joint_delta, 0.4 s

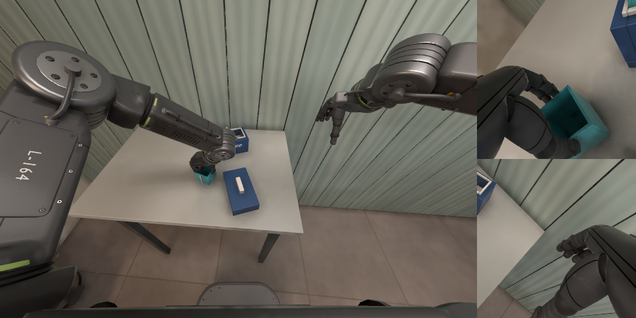R joints 142 62 -126 123 -96 67 -120, 481 -240 264, 0 0 -100, 100 0 0, 81, tips 13 -10 103, 18 89 104, 3 90 105, -11 90 102, -24 88 86. L joints 114 10 -136 101 88 -78 149, 507 122 57, 0 0 -100, -42 -91 0, 52, tips 13 -9 104, 20 -74 106, 6 -74 105, -8 -34 51, -18 -33 46. Torso joints 698. Base. Camera 133 -2 527, 67 0 -74, -1 -100 0

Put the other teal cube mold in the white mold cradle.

L514505507505507493488485t501482498i499509500m500511499r500500498l500500498 B500500500
